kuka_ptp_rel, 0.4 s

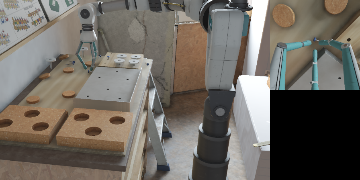R joints 87 56 -98 55 -85 79 -9, 621 -478 44, 0 0 -100, -99 -15 0, 26, tips 0 -19 199, 17 10 199, -17 9 199. Torso joints 388. Base. Camera 167 1117 690, 12 -90 -43, -99 -14 1

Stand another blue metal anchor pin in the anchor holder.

PTP_REL {A1 -1.78, A2 -1.17, A3 0.21, A4 -2.93, A5 0.50, A6 -1.40, A7 -1.52}
GRIP(26.2)
